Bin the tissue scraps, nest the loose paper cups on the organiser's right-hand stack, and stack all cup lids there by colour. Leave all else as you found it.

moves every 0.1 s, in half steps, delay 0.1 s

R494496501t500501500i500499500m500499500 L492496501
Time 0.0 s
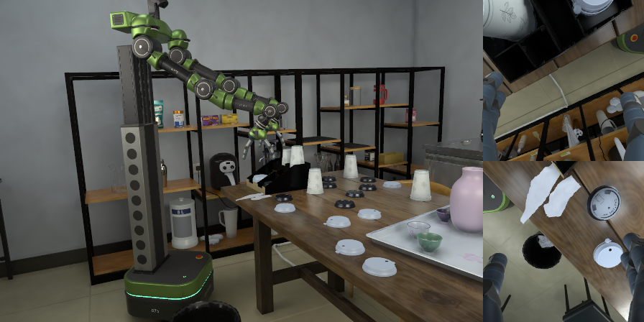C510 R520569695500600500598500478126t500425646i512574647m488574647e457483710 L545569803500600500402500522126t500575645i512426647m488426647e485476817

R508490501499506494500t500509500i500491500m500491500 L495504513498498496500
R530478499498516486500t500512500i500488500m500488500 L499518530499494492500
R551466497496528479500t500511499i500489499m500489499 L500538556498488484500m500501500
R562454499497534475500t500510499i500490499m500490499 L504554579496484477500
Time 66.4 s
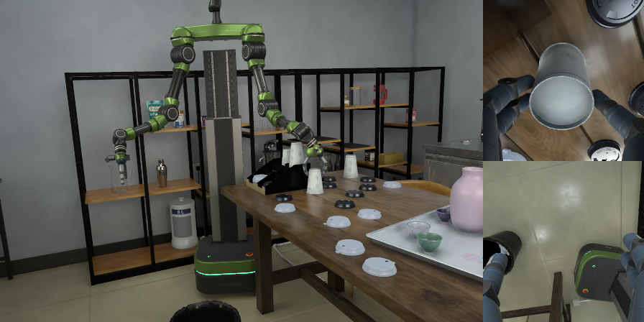C510 R335597732500600500473500596126t500426645i512573647m488573647e389513805 L596598722500600500598500478059t500537646i512461647m488461647e541513798

Lt500497499i500502499m500501499
Lt500493498i500505499m500502499
L502484502t500490498m500501499
L502456502t500492499m500504499
L500422504i500506499
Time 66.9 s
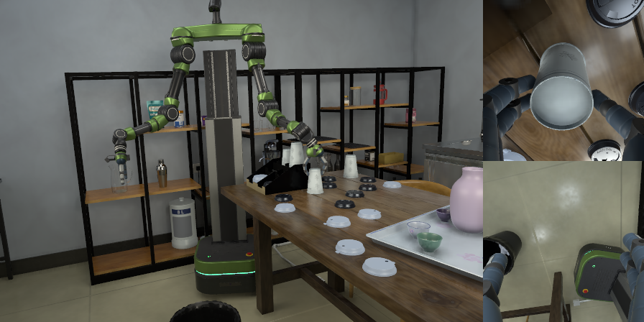C510 R335598732500600500473500596126t500426645i512573647m488573647e389513805 L596598722500600500598500478057t500536645i512462647m488462647e541513799

L497392510m500505499
L493372513500502500500
L488364519
L488360523500504500500
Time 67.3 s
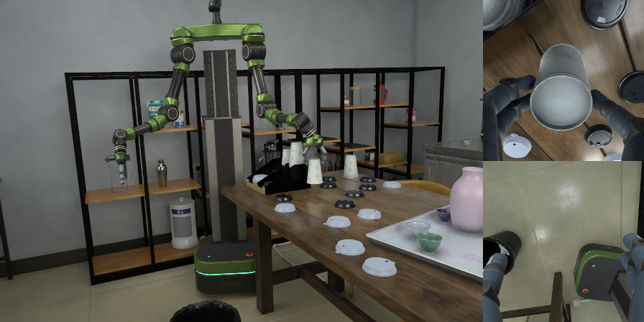C510 R335597732500600500473500596126t500426645i512573647m488573647e389513805 L595582723501600499598499478056t500535645i512462646m488463646e538515804

L485360525
L487360527502504500500
L485360527502504502500
L485358527502504502500
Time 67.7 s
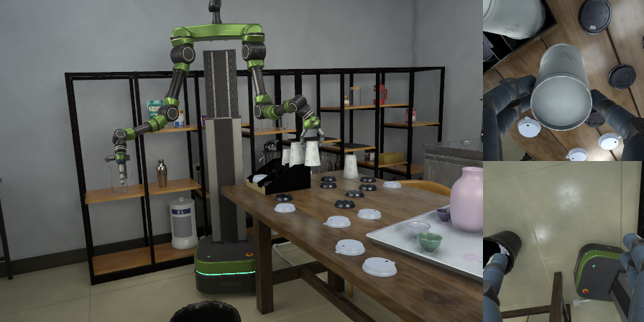C510 R335597732500600500473500596126t500426645i512573647m488573647e389513805 L593559727501600499597499476055t500535645i512462646m488463646e536516808

L487360527
L480372536502504500500
L470394553502508500500
L458424570502512500500
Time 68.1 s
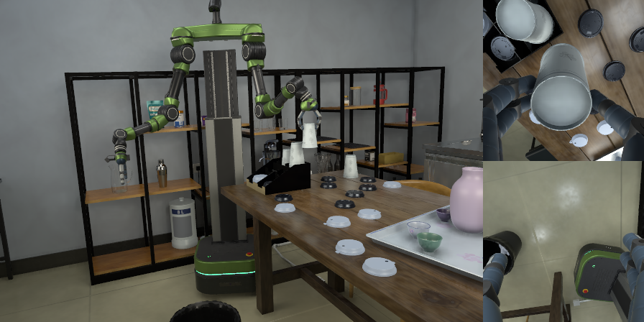C510 R335597732500600500473500596126t500426645i512573647m488573647e389513805 L590533732501600499597499474055t500535645i512462646m488463646e537516807

L453458581502512502500
L453482583502512502500
L455496578502510502500
L465506563500508500500
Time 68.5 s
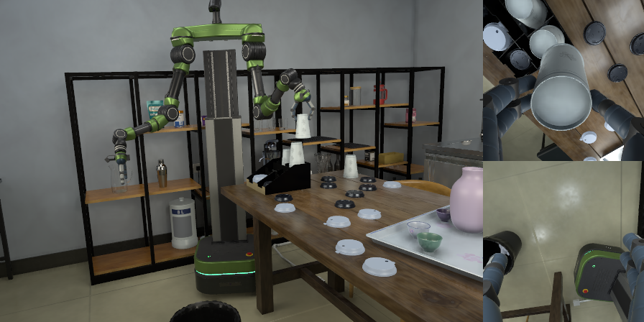C510 R335597732500600500473500596126t500426645i512573647m488573647e389513805 L583526743501600500595499468055t500535645i512462646m488463646e533518814

L473516547500506500500
L485530531
L492540517
L497552508502502502500
